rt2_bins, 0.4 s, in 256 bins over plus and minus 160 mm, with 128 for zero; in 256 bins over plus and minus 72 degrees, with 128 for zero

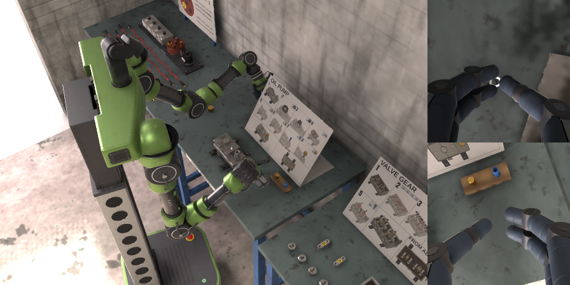R 465 -148 988, 46 8 -88, 2 -100 -8, 14, tips 0 -16 146, 12 15 147, -12 15 147. L 665 358 902, 11 0 -99, 33 -94 3, 1, tips 0 9 145, 12 -8 146, -12 -8 146. Base. Camera 35 -1225 2517, 15 65 -75, 95 -30 -8

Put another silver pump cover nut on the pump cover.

0 128 128 128 128 128 128 226 128 128 128 128 128 128 128 128 128 75 153 141 125 122 143 255 128 128 128 128 128 128 128 128 128 128 128 128
